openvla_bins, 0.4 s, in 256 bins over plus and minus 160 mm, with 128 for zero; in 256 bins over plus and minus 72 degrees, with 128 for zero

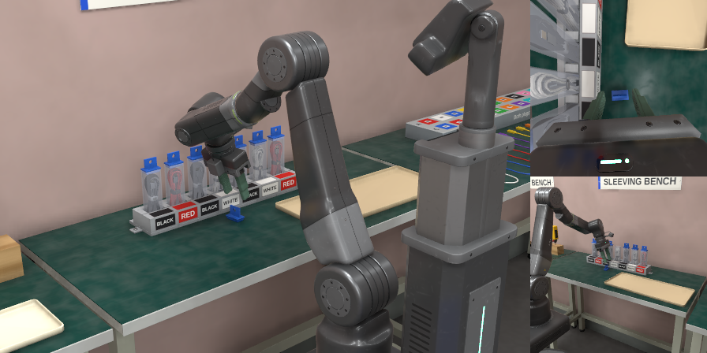R -70 35 1805, 23 79 56, 73 24 -64, 49. Base. Camera 739, -1 -94 -35

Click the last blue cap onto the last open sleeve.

128 131 129 129 129 128 114 128 128 128
